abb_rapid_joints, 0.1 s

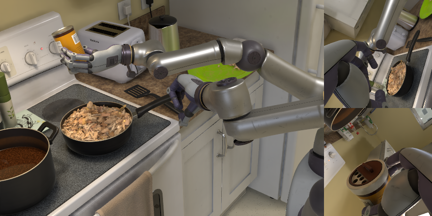R joints -29 58 49 -28 -15 -88, 810 87 1237, 98 -3 20, 4 100 -2, 59, tips 18 10 137, 26 85 138, 5 87 138, -15 85 134. L joints 12 -15 122 -124 -39 58, 426 229 1192, 59 -9 -80, -44 80 -41, 20, tips 17 -22 116, 26 -81 114, 6 -36 98, -11 -31 88. Camera 67 1181 1836, 33 -78 -53, -93 -35 -5
T_ROB_R: MoveAbsJ [-29.4,57.6,48.9,-27.5,-14.8,-88.1], vmax, fine, tool0;
T_ROB_R: g_MoveTo 59.2;
T_ROB_R: Set_thumb [18.3,9.9,136.9];
T_ROB_R: Set_index [25.5,84.6,137.7];
T_ROB_R: Set_middle [5.5,86.7,138.4];
T_ROB_R: Set_ring [-14.9,85.2,134.1];
T_ROB_L: MoveAbsJ [11.7,-14.8,121.7,-123.6,-39.0,58.4], vmax, fine, tool0;
T_ROB_L: g_MoveTo 20.3;
T_ROB_L: Set_thumb [17.1,-22.0,116.2];
T_ROB_L: Set_index [25.9,-81.3,114.0];
T_ROB_L: Set_middle [5.5,-36.3,98.4];
T_ROB_L: Set_ring [-10.9,-30.5,87.8];

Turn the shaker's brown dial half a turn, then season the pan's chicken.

T_ROB_R: MoveAbsJ [-28.5,57.2,54.1,-28.0,-13.6,-86.9], vmax, fine, tool0;
T_ROB_R: g_MoveTo 44.6;
T_ROB_R: Set_thumb [18.5,39.0,132.8];
T_ROB_R: Set_index [24.5,71.5,135.7];
T_ROB_R: Set_middle [5.5,75.9,135.6];
T_ROB_R: Set_ring [-14.9,82.2,133.1];
T_ROB_L: MoveAbsJ [11.7,-14.9,121.7,-123.5,-39.0,58.3], vmax, fine, tool0;
T_ROB_L: g_MoveTo 20.4;
T_ROB_L: Set_thumb [17.1,-21.9,116.2];
T_ROB_L: Set_index [25.6,-80.7,113.9];
T_ROB_L: Set_middle [5.5,-36.2,98.3];
T_ROB_L: Set_ring [-10.9,-30.6,88.0];
